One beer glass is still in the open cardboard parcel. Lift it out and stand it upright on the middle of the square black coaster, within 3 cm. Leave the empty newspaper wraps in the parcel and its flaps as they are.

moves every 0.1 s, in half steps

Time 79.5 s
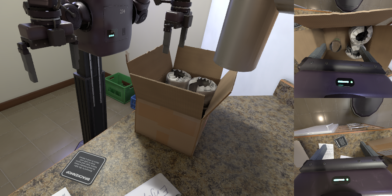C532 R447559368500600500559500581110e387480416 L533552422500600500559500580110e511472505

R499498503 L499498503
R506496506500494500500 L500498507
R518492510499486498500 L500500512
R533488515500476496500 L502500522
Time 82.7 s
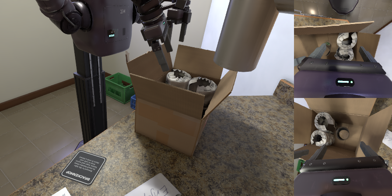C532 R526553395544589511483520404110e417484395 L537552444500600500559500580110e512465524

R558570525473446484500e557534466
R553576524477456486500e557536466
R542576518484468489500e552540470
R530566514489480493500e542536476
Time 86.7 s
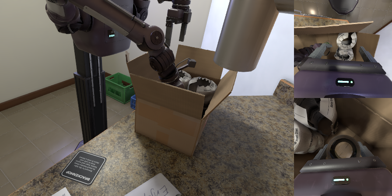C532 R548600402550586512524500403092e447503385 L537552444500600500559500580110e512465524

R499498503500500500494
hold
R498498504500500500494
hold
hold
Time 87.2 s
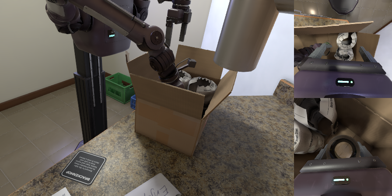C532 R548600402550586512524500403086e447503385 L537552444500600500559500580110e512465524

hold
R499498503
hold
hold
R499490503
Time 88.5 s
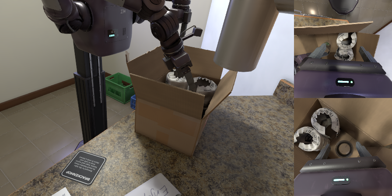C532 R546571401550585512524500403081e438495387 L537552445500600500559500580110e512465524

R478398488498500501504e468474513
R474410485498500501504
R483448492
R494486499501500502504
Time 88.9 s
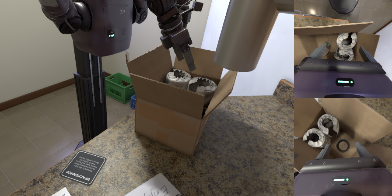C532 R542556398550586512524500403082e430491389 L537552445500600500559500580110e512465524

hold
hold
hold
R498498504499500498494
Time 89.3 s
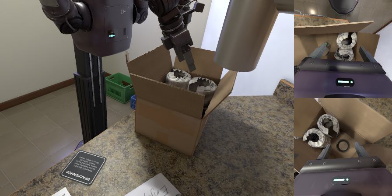C532 R543557398550586512524500403076e431491389 L537552444500600500559500580110e512465524

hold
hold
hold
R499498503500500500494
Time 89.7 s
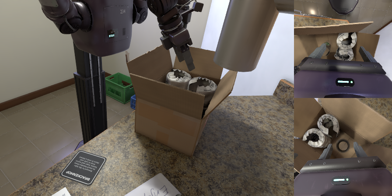C532 R542557398550586512524500403066e431491389 L537552444500600500559500580110e512465524

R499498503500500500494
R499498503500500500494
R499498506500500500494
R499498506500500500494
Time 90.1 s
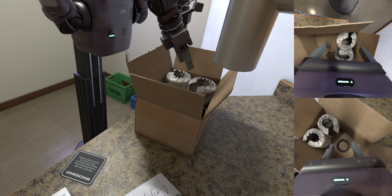C532 R542557398550586512524500403054e430491389 L537552444500600500559500580110e512465524

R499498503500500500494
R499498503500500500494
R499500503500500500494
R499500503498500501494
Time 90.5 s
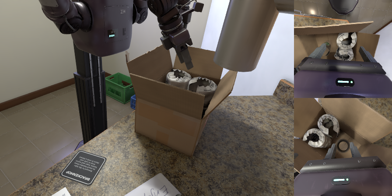C532 R542557398550586513524500403045e430491389 L537552444500600500559500580110e512465524

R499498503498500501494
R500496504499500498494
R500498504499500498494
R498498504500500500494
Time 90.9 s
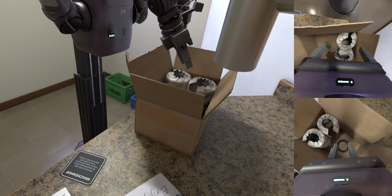C532 R543557398550586512524499403030e431491389 L537552444500600500559500580110e512465524

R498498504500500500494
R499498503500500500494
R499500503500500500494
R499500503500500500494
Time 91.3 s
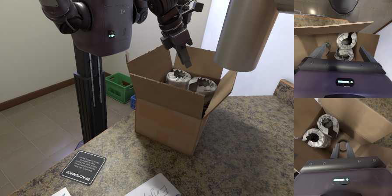C532 R542557398550586512524500403018e431491389 L537552444500600500559500580110e512465524

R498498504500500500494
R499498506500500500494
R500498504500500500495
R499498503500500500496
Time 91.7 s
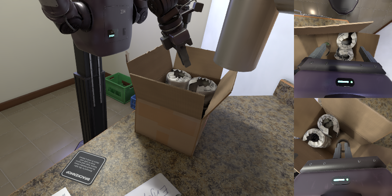C532 R542557398550586512524500403006e431491389 L537552444500600500559500580110e512465524

R499498503500500500497
R499500503500500500540
R499510506500500500540
R499524506500500500540
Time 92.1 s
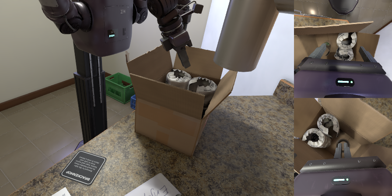C532 R542558398550586513524500403014e431491389 L537552444500600500559500580110e512465524

R499538506500500500540
R499550506498500501540
R502560506500500500540
R502566506500500500540
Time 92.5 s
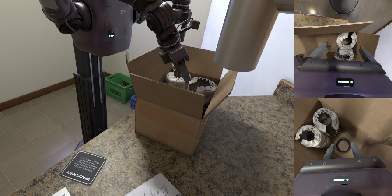C532 R543570399550586513524500403059e433494387 L537552444500600500559500580110e512465524

R502568506499500498540e521528484
R504566507499500498540e524530485
R507566507500500500529e529528489
R508566509e533526493
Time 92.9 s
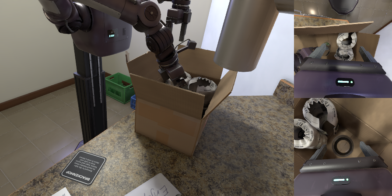C532 R544586399550586512524500403110e437500384 L537552444500600500559500580110e512465524

R510560508e533526493
R511550507
R511540507
R509532506
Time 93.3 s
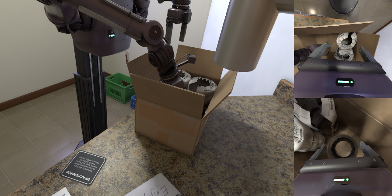C532 R546596400550586512524500403110e443504383 L537552444500600500559500580110e512465524

R508522505
R505516504
hold
R499500503
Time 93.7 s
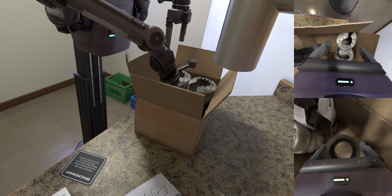C532 R548600401550586512524500403110e446506383 L537552444500600500559500580110e512465524

R499498503500500500494
hold
hold
hold
R499498503500500500494
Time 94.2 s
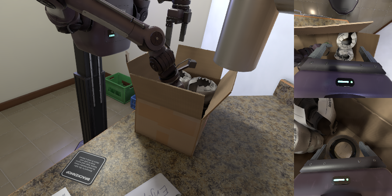C532 R548600401550586512524500403098e446506383 L537552444500600500559500580110e512465524

hold
R499498503500500500494
hold
R498498504500500500494
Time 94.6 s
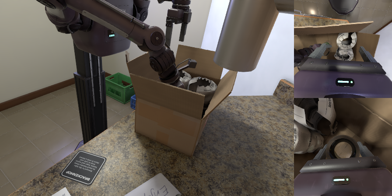C532 R548600401550586513524500403087e446506383 L537552444500600500559500580110e512465524

hold
R499498503500500500494
hold
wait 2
R499490503
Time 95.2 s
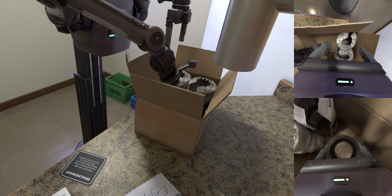C532 R548600401550586513524500403086e446506383 L537552444500600500559500580110e512465524

R499480503
R499464503
R497450502
R496432500
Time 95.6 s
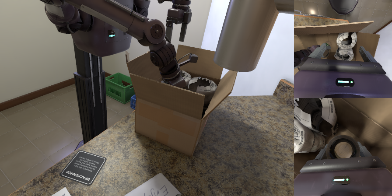C532 R548595401550586513524500403086e443503384 L537552444500600500559500580110e512465524

R496418500e479476508
R492408498
R488400496
R483394492
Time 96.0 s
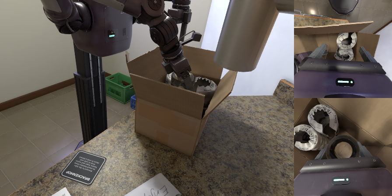C532 R546575399550586513524501403086e437496386 L537552444500600500559500580110e512465524

R479394489
R474396485e468476513
R469400481
R462404477
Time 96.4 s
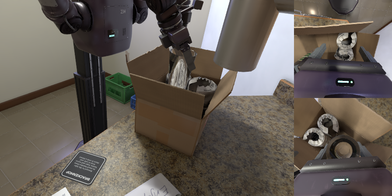C532 R540553396550586513524501403086e428490389 L537552444500600500559500580110e512465524

R457406473
R450412470
R445418466497502499500
R438424461e464490514
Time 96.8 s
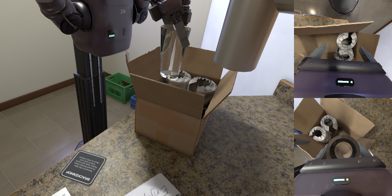C532 R530534389550586512524500403086e418485394 L537552444500600500559500580110e512465524

R433432457
R427444452
R420458449
R416478446
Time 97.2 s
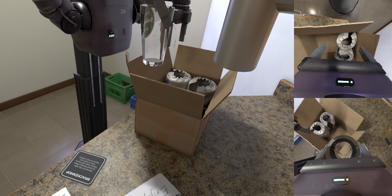C532 R514522378550586512524500403086e408485397 L537552444500600500559500580110e512465524

R415496445
R416520446
R421540450
R429556455
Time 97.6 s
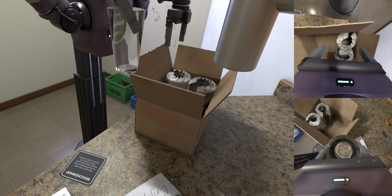C532 R496526366551585512524500403086e397489397 L537552444500600500559500580110e512465524

R434568459
R440576465e464534495
R446578468e467530500
R450582473
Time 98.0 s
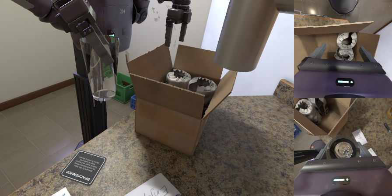C532 R483542357551585512524499403086e388498395 L537552444500600500559500580110e512465524

R455586477
R459588476
R461592480501500502500
R466594484
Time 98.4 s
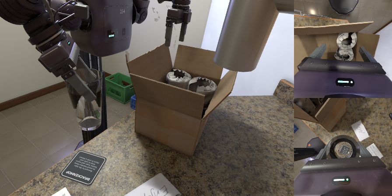C532 R475560351550586512524500403086e382511393 L537552444500600500559500580110e512465524

R473592487
R479582492
R482572497
R488558500
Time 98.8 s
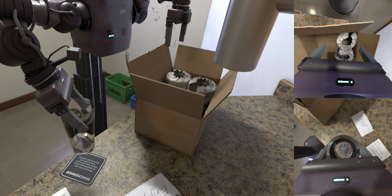C532 R470582348550586512524500403086e379519392 L537552444500600500559500580110e512465524

R492544503
R495530503
R498518504
R498506504
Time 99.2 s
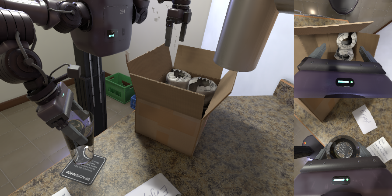C532 R469591347550586512524500403086e379520392 L537552444500600500559500580110e512465524

hold
hold
R499496506
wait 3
R497496507
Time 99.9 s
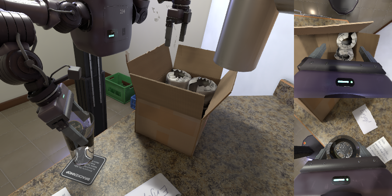C532 R469591347550586512524500403086e379520392 L537552444500600500559500580110e512465524

hold
hold
hold
R498508504
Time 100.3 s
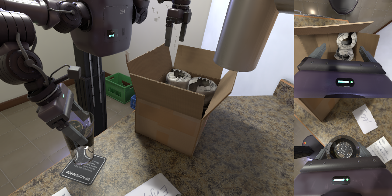C532 R469591348550586512524500403086e379520392 L537552444500600500559500580110e512465524

R498522504
R498528504
R498528504
R498522504
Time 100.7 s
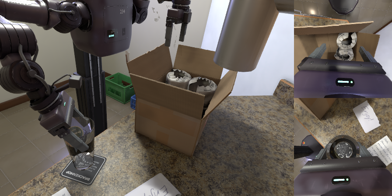C532 R469597347550586512524500403086e380521391 L537552444500600500559500580110e512465524

R499516506
R499508506
R499504506
R498500504
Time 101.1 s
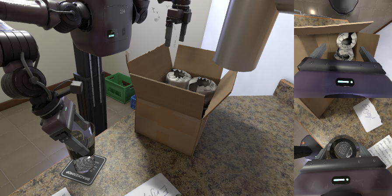C532 R469600348550586512524500403086e380522391 L537552444500600500559500580110e512465524

hold
hold
R498498504500500500524
hold
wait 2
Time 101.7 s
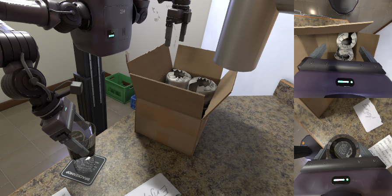C532 R469600348550586512524500403098e380522391 L537552444500600500559500580110e512465524

hold
hold
hold
R495488503
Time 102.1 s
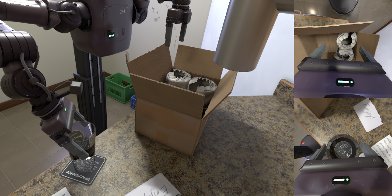C532 R469600348550586513524500403110e380522391 L537552444500600500559500580110e512465524

R492476503
R487462501
R481450500
R476438499
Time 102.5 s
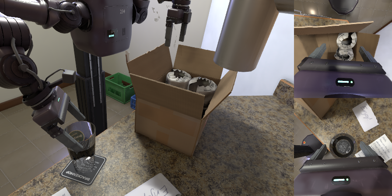C532 R465592347550586512524500403110e378518393 L537552444500600500559500580110e512465524

R470430498
R464426495
R458426493
R456436494
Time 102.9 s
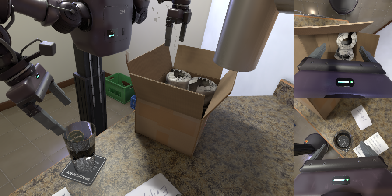C532 R457576345550586512524500403110e376510398 L537552444500600500559500580110e512465524

R459450495
R466466495
R475478497
R487488501
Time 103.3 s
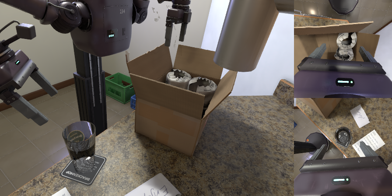C532 R451569343550586512524500403110e375505402 L537552444500600500559500580110e512465524

hold
hold
hold
hold
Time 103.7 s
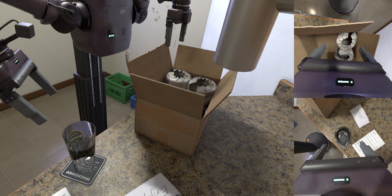C532 R451569343550586512524500403110e375505402 L537552444500600500559500580110e512465524

hold
hold
hold
hold
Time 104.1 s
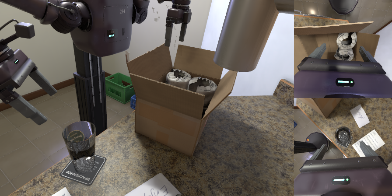C532 R451569343550586512524500403110e375505402 L537552444500600500559500580110e512465524

done
